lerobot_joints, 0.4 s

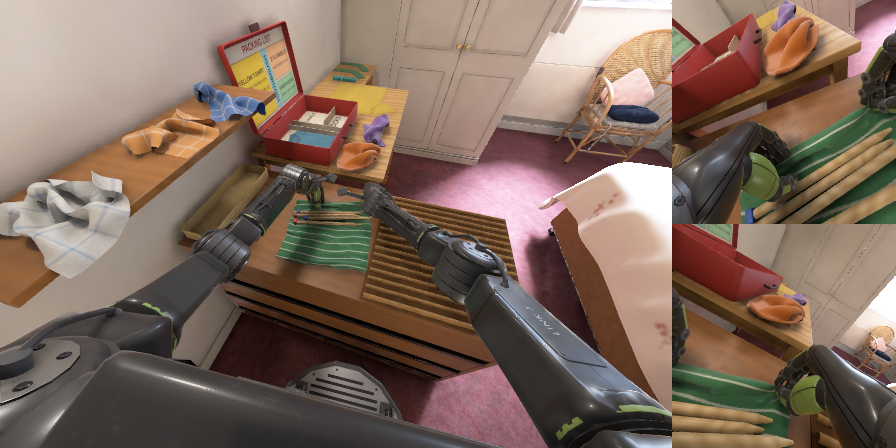R joints 63 -6 -81 31 16 -35 80, 706 39 722, 28 18 -94, 96 -10 27, 0, tips 15 45 122, 22 56 125, 4 54 124, -13 52 122, -28 53 110. L joints 50 16 -33 50 30 -57 25, 673 199 711, -4 -18 -98, -99 -12 7, 24, tips 15 -28 124, 21 -66 126, 4 -66 126, -12 -67 122, -28 -68 110. Torso joints 350. Base. Head 12 50. Camera 99 17 1314, 63 13 -77, 21 -98 0
{"right_j1.pos": 63.2, "right_j2.pos": -6.4, "right_j3.pos": -81.5, "right_j4.pos": 31.5, "right_j5.pos": 15.8, "right_j6.pos": -35.3, "right_j7.pos": 80.1, "right_grip.pos": 0, "right_thumb_x.pos": 15.5, "right_thumb_y.pos": 45.0, "right_thumb_z.pos": 122.0, "right_index_x.pos": 22.1, "right_index_y.pos": 56.4, "right_index_z.pos": 125.4, "right_middle_x.pos": 3.8, "right_middle_y.pos": 54.4, "right_middle_z.pos": 123.7, "right_ring_x.pos": -12.6, "right_ring_y.pos": 51.8, "right_ring_z.pos": 121.7, "right_little_x.pos": -27.6, "right_little_y.pos": 53.5, "right_little_z.pos": 109.6, "left_j1.pos": 49.7, "left_j2.pos": 15.6, "left_j3.pos": -33.3, "left_j4.pos": 50.2, "left_j5.pos": 30.3, "left_j6.pos": -56.6, "left_j7.pos": 25.3, "left_grip.pos": 25, "left_thumb_x.pos": 14.9, "left_thumb_y.pos": -27.7, "left_thumb_z.pos": 124.5, "left_index_x.pos": 21.0, "left_index_y.pos": -66.2, "left_index_z.pos": 125.7, "left_middle_x.pos": 4.0, "left_middle_y.pos": -66.3, "left_middle_z.pos": 125.6, "left_ring_x.pos": -12.2, "left_ring_y.pos": -66.5, "left_ring_z.pos": 121.8, "left_little_x.pos": -27.6, "left_little_y.pos": -68.4, "left_little_z.pos": 109.6, "t1.pos": 349.6, "forward.pos": 0.0, "left.pos": 0.0, "turn_left.pos": 0.0, "pan.pos": 11.9, "tilt.pos": 50.0}

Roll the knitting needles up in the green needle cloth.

{"right_j1.pos": 63.2, "right_j2.pos": -6.4, "right_j3.pos": -81.5, "right_j4.pos": 31.5, "right_j5.pos": 15.8, "right_j6.pos": -35.3, "right_j7.pos": 80.2, "right_grip.pos": 0, "right_thumb_x.pos": 17.5, "right_thumb_y.pos": 57.2, "right_thumb_z.pos": 116.4, "right_index_x.pos": 20.7, "right_index_y.pos": 45.6, "right_index_z.pos": 121.4, "right_middle_x.pos": 4.7, "right_middle_y.pos": 53.2, "right_middle_z.pos": 123.1, "right_ring_x.pos": -12.6, "right_ring_y.pos": 51.8, "right_ring_z.pos": 121.7, "right_little_x.pos": -27.7, "right_little_y.pos": 53.4, "right_little_z.pos": 109.6, "left_j1.pos": 48.6, "left_j2.pos": 16.3, "left_j3.pos": -33.3, "left_j4.pos": 52.3, "left_j5.pos": 29.8, "left_j6.pos": -56.6, "left_j7.pos": 26.2, "left_grip.pos": 31, "left_thumb_x.pos": 14.8, "left_thumb_y.pos": -24.8, "left_thumb_z.pos": 124.4, "left_index_x.pos": 21.0, "left_index_y.pos": -68.4, "left_index_z.pos": 125.7, "left_middle_x.pos": 4.0, "left_middle_y.pos": -68.5, "left_middle_z.pos": 125.6, "left_ring_x.pos": -12.2, "left_ring_y.pos": -68.9, "left_ring_z.pos": 121.8, "left_little_x.pos": -27.5, "left_little_y.pos": -70.7, "left_little_z.pos": 109.6, "t1.pos": 349.6, "forward.pos": -0.1, "left.pos": 0.0, "turn_left.pos": 0.0, "pan.pos": 11.8, "tilt.pos": 50.0}
